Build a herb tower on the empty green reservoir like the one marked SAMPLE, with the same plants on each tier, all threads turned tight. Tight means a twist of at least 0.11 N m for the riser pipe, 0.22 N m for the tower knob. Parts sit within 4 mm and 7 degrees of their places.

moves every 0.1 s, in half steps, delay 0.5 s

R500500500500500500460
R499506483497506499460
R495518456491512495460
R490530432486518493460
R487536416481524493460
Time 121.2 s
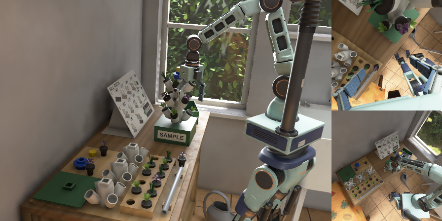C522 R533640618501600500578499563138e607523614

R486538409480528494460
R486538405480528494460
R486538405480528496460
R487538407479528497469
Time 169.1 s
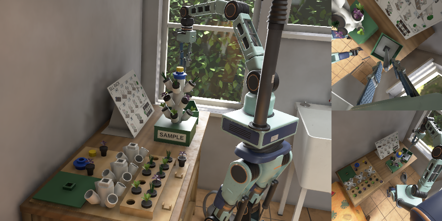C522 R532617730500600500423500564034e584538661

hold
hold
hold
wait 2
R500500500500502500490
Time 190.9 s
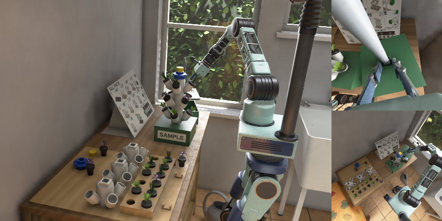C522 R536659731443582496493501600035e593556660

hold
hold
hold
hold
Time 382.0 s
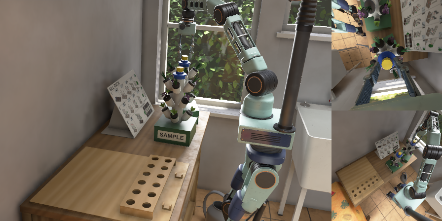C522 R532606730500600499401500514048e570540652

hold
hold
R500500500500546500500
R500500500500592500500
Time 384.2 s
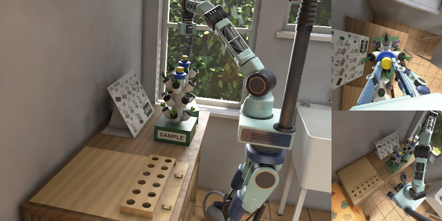C522 R532607730500600499598500520034e558546648

R504500505502610499500
R504500505501610497500
R504500505501610497500
R506500504502610499500
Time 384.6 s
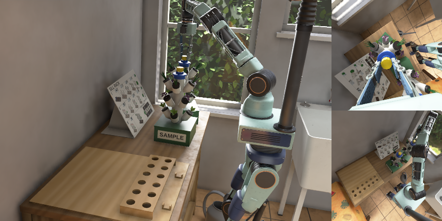C522 R531607730500600498581499442034e554549647

R505500502500612500500e483518500
R505500502499610498500
R505500502499608498500
R504500501500602500500
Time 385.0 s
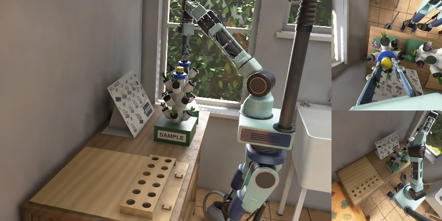C522 R531607730500600499513499401034e551552647

R504500501500566500500
hold
hold
hold
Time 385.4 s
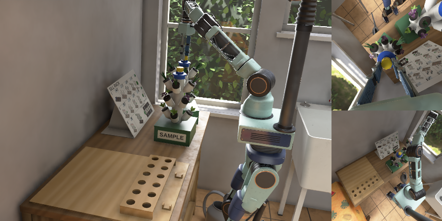C522 R531607731499600499444499417034e548555647

R503500501500500500513
hold
hold
hold
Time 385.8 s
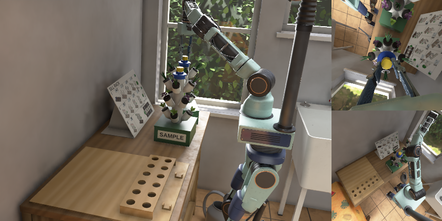C522 R531607731499600499407499463034e546557647

R499500498500474500500
R500500500500432500500e504496501
R500498500500402500500
R500500500500392500500
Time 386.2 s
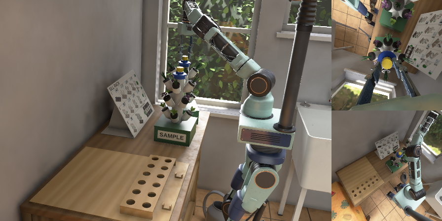C522 R532607731500600500407499463047e546557647

R500500500500390500500
R500500500500392500500e510488499
R500500500500390500500
R500500500500390500500
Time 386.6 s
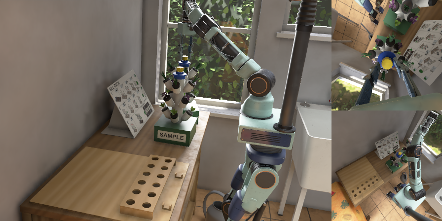C522 R532607731499600499419499442048e547556647

R500498500500390500500
R500498500500390500500
R497500499500390500500e512490498
R500500500501392502500
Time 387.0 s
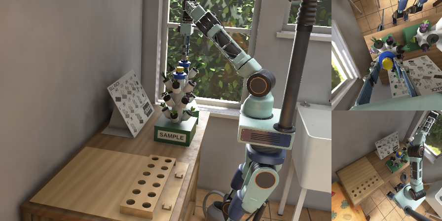C522 R532607731500600499486499401048e550553647

R500500500500390500500
R502500499500392500500
R500500500500392500500
R500500500500392500500e511492502
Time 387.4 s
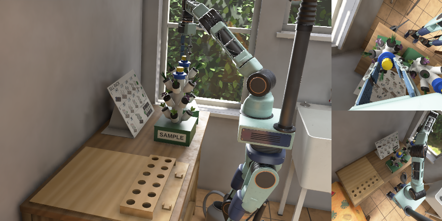C522 R532607731500600499564499423048e553549647

R500500500500390500500
R498500501500390500500
R500498500500392500500
R500500500500392500500
